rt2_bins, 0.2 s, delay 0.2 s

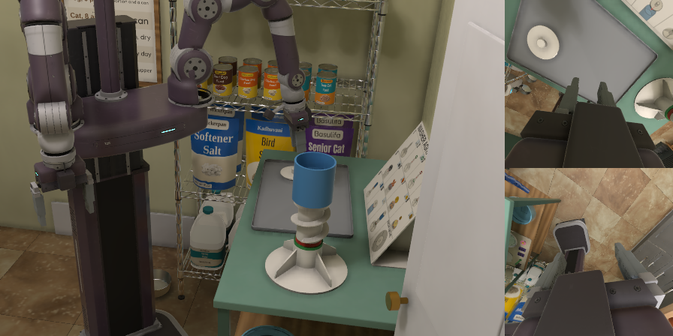R 320 -261 273, 0 0 -100, 0 -100 0, 94. L 162 504 195, 7 15 -99, 95 -30 2, 38. Base. Camera 1469 -553 968, -74 50 -46, 55 84 3

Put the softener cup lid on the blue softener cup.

0 128 128 128 128 128 128 0 102 147 106 129 129 149 153 128 128 128
